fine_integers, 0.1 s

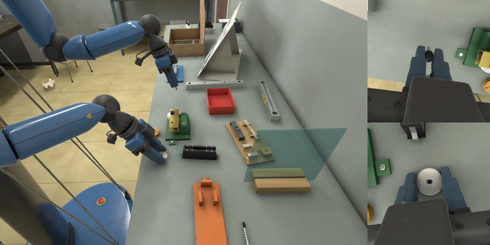R 381 -181 19, 53 -22 -82, -38 -92 0, 36. L 531 77 108, 28 -11 -95, -38 -93 -1, 12. Base. Camera 281 -652 538, 28 72 -64, 92 -39 -4
38082,-18063,1889,28381,-5660,8853,3590,53110,7742,10766,29968,-5913,4592,1241,0,0,0

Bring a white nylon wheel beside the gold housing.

38084,-18067,1975,28382,-5663,8845,4990,53106,7733,10779,29969,-5912,4594,0,-15,-13,-1
